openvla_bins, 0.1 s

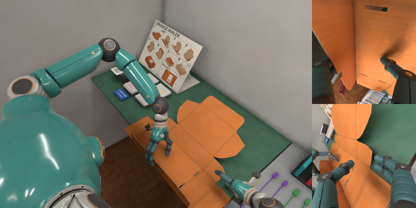R 267 290 837, -29 -9 95, 73 62 28, 48, tips 0 -33 145, 12 32 146, -12 32 146. L 16 229 918, 0 95 31, 73 -21 65, 85, tips 0 48 145, 12 -54 147, -12 -54 146. Base. Camera 840, 2 -71 -70

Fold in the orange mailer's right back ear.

125 123 135 128 128 128 98 128 128 128 128 128 128 128 128 128 128 128 128 128 128 128 169 128 126 128 128 129 128 128 128 128 128 128 128
